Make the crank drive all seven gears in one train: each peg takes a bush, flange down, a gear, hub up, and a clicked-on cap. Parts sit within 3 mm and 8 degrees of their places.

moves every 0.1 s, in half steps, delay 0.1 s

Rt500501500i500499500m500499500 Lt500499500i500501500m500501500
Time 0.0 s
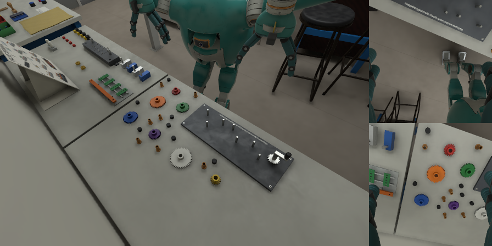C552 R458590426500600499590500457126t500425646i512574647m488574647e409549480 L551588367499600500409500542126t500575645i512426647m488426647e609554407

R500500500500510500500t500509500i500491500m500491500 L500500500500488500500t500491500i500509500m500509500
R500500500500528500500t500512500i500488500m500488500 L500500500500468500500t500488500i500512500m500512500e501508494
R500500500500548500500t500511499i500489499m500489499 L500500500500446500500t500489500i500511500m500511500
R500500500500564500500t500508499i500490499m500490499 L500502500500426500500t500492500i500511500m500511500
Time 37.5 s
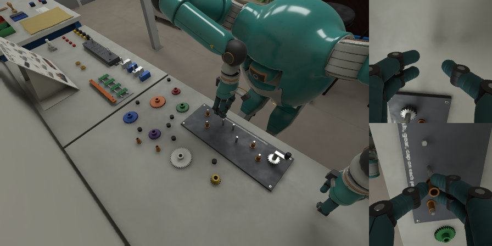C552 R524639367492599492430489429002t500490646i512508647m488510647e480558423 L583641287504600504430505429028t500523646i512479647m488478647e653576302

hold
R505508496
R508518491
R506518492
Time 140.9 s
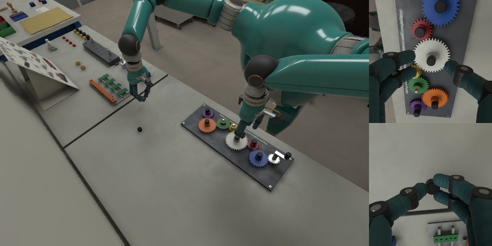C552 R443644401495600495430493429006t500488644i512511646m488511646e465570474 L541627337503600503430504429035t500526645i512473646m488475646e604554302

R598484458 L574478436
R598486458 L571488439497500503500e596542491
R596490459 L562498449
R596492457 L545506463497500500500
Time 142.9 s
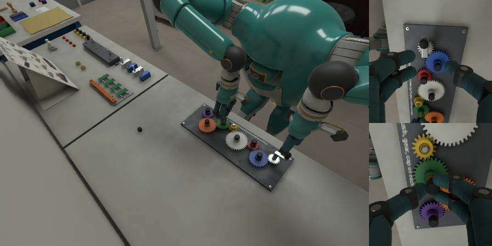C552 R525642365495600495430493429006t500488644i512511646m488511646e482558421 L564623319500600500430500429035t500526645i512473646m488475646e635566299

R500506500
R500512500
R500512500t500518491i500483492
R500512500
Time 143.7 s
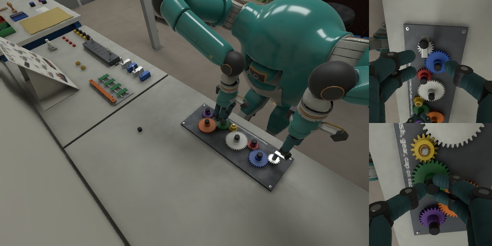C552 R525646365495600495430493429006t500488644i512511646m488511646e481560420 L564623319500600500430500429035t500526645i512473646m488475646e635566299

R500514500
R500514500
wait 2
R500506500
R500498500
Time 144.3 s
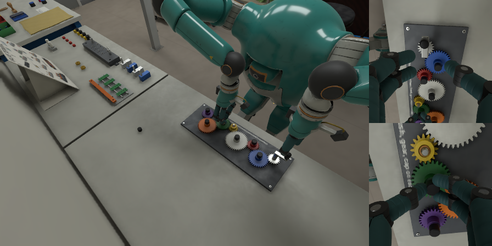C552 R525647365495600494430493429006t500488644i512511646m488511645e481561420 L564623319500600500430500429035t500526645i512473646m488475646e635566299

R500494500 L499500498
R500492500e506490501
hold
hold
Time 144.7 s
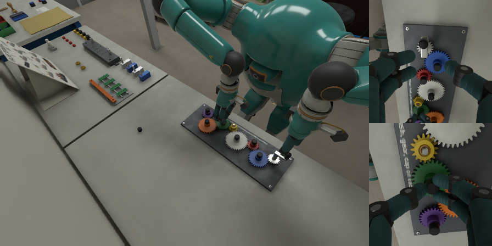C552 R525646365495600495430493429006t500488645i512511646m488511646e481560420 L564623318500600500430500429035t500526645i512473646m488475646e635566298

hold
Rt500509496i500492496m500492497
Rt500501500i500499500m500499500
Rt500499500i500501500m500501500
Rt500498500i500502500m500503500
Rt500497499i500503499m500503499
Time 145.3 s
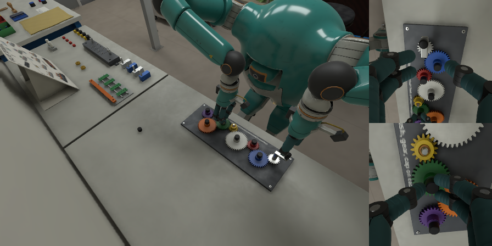C552 R525646365495600495430493429010t500485645i512513647m488513647e482560420 L564623318500600500430500429035t500526645i512473646m488475646e635565299

R501498502t500495499i500506499m500505499
Rt500496500i500506500m500505500
Rt500497501
R500494500i500502501m500502501
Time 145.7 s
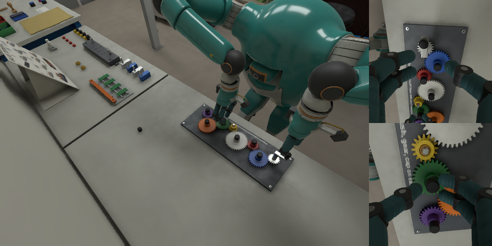C552 R525645366495600495430493429020t500481645i512518646m488518646e482559420 L564623318500600500430500429035t500526645i512473646m488475646e635565299

R500480500
R482474500
R449476501
R420486501
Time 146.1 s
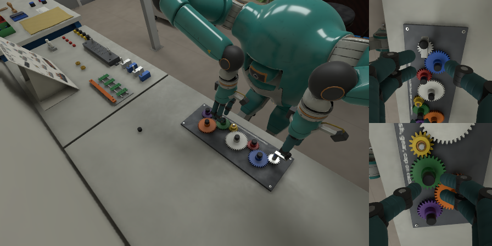C552 R522641365495600495430493429023t500480646i512520647m488519647e481558422 L564623318500600500430500429035t500526645i512473646m488475646e635565299

R406494502
R399500503e471512547
R400502502
R399502500
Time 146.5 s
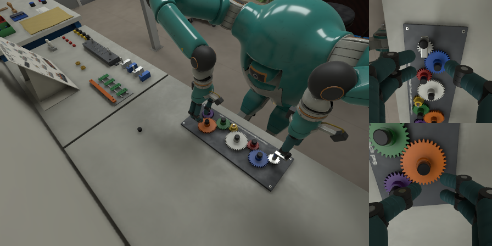C552 R501640366496600495430493429023t500480646i512520647m488519647e474560432 L564623318500600500430500429035t500526645i512473646m488475646e635565299

R398502502
R398504502
R400506502
R400508502e490516516
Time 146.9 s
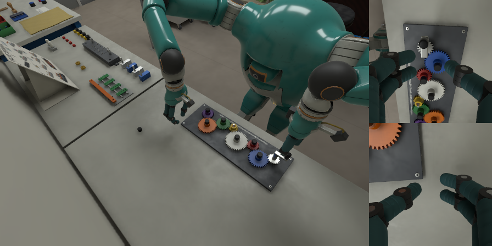C552 R478641367496600495430493429023t500480646i512520647m488519647e469565440 L564623318500600500430500429035t500526645i512473646m488475646e635565299

R398510502e492516509
R399510500e491522505
R402514501e492526499
R403520502e494526492
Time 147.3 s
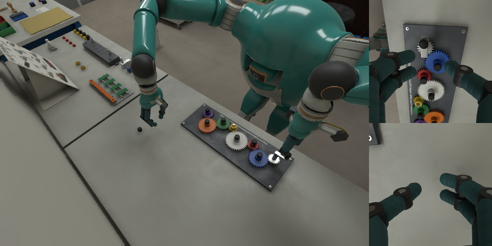C552 R456643367496600495430493429023t500480646i512520647m488519647e467570443 L564623318500600500430500429035t500526645i512473646m488475646e635566299

R410528501
R430528500
R457528502498500501500
R482520500
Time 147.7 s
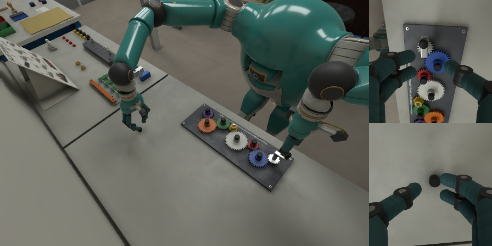C552 R439649368496600495430494429023t500480646i512520647m488519647e465577440 L564623318500600500430500429035t500526645i512473646m488475646e635566299

R494510499
hold
hold
R500514500
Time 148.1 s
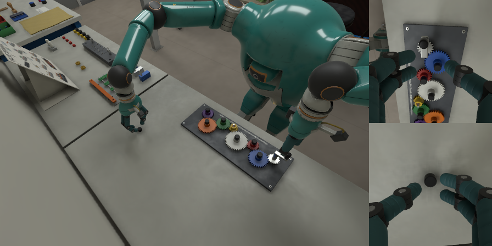C552 R437651368495600495430493429023t500480646i512520647m488519647e465579439 L564623318500600500430500429035t500526645i512473646m488475646e635566298

R500526500
R502526499
R502514499
R500506500
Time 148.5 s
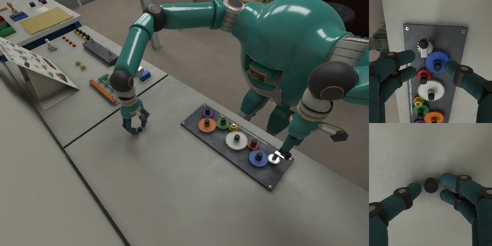C552 R438655368495600495430493429023t500480646i512520647m488519647e465581439 L564623318500600500430500429035t500526645i512473646m488475646e635566299

hold
hold
Rt500504500i500495500m500496500
Rt500505500m500495500
Rt500505500i500494500m500495500
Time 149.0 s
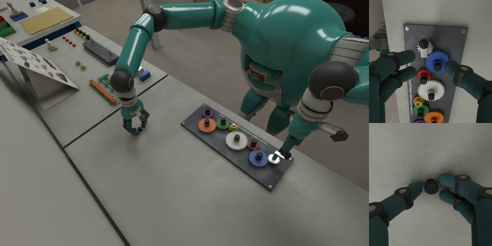C552 R438656368495600495430493429019t500482646i512518647m488518647e465581439 L564623318500600500430500429035t500526645i512473646m488475646e635566298

Rt500505500i500494500m500495500
Rt500505500i500494500m500495500
Rt500501500i500499500m500495500
Rt500505498i500496498m500497499
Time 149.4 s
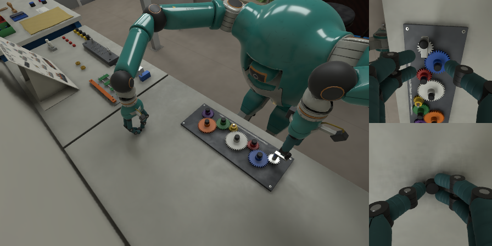C552 R438655368495600495430493429010t500486646i512513648m488513647e465581439 L564623318500600500430500429035t500526645i512473646m488475646e635566298

Rt500513494i500490495m500491496
Rt500520490i500484493m500486493
Rt500521489i500484493m500485493
R502498499i500483493m500485493
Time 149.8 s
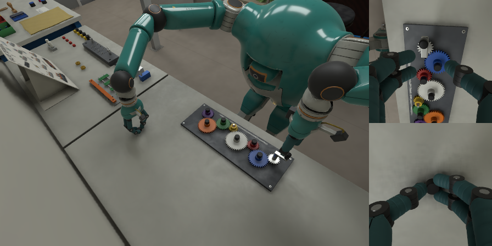C552 R437656368495600495430493429006t500488645i512511646m488511646e465581439 L564623318500600500430500429035t500526645i512473646m488475646e635566298

R503484500
R510468500
R537454498i500484493
R569448495e509454514
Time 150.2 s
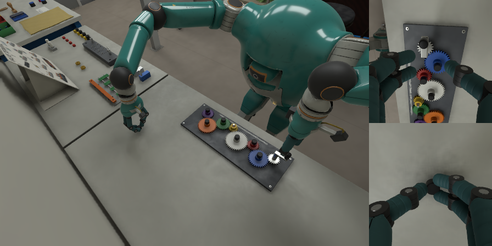C552 R439651368495600495430493429006t500488645i512511646m488511646e465579440 L564623318500600500430500429035t500526645i512473646m488475646e635566298

R589454491
R602466491
R609476490
R607482492502500499500
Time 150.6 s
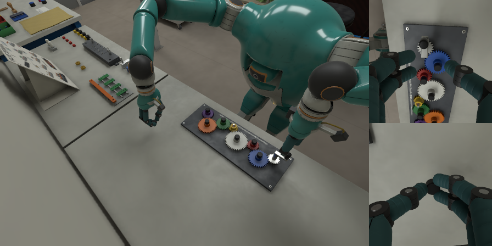C552 R460642366495600494430492429006t500488645i512511646m488511646e467570442 L564623318500600500430500429035t500526645i512473646m488475646e635566298

R609486490e518472475
R609490490e521470472
R609492490
R609494490
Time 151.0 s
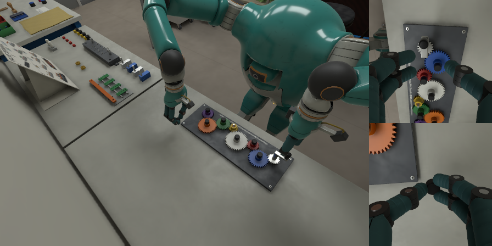C552 R484639363495600495430493429006t500488645i512511646m488511646e470564438 L564623318500600500430500429035t500526645i512473646m488475646e635566298

R609496490
R609500490
R609502490e538482445
R609504490e544480443
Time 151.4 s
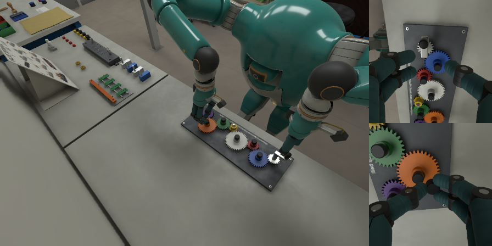C552 R511639361495600495430493429006t500488645i512511646m488511646e478559426 L564623318500600500430500429035t500526645i512473646m488475646e635566298

R606508490500500500500
R597512492
R571516495
R541516497
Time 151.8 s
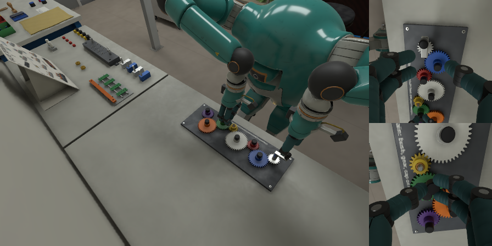C552 R531641359495600495430493429006t500488645i512511646m488511646e487558414 L564623318500600500430500429035t500526645i512473646m488475646e635566299

R517510499
hold
R500500500
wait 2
R499506498
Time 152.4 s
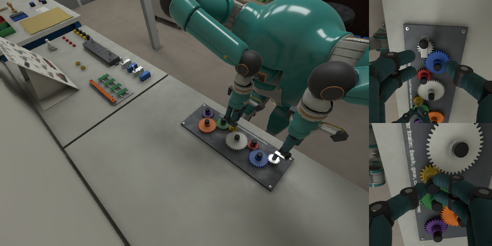C552 R534642359495600495430493429006t500488645i512511646m488511646e488558412 L564623318500600500430500429035t500526645i512473646m488475646e635566299

R499510498
R500512500
R502512499
R500512500
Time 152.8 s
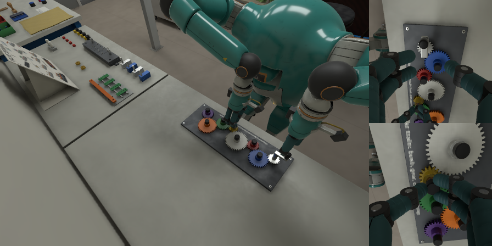C552 R533644359495600495430493429006t500488645i512511646m488511646e488559412 L564623318500600500430500429035t500526645i512473646m488475646e635566298

R500512500
R500512500
R500512500
R500512500
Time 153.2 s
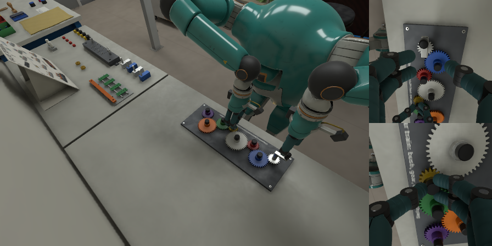C552 R533646359495600495430493429006t500488645i512511646m488511646e488560411 L564623318500600500430500429035t500526645i512473646m488475646e635566298

R500514500
hold
hold
R500504500e504496499
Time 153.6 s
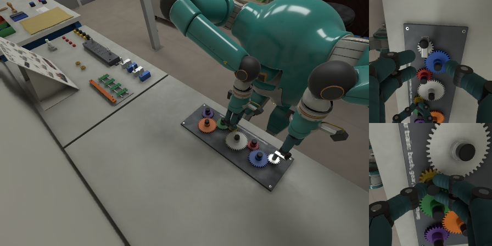C552 R534647359495600494430492429006t500489644i512511646m488511646e488561411 L564623319500600500430500429035t500526645i512473646m488475646e635566299

R499498498
R499494498
R502492499
R502492499
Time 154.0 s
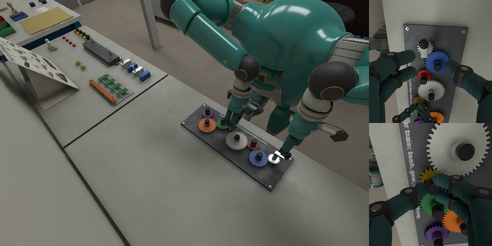C552 R534646359495600495430493429006t500488644i512511646m488511646e489560411 L564623318500600500430500429035t500526645i512473646m488475646e635566298

hold
Rt500519491m500484493
hold
Rt500514494i500488495m500488495
Rt500505498i500496499m500496499
R500492500t500500499i500501500m500501500
Rt500498500i500502500m500502500
Rt500498499i500503499m500503499
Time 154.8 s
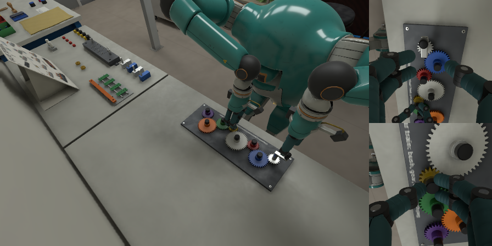C552 R533645359495600494430493429011t500486645i512513647m488514647e489559411 L564623318500600500430500429035t500526645i512473646m488475646e635566299

R500500500t500497499i500504499m500504499
Rt500488500i500512500m500512500
hold
Ri500508500
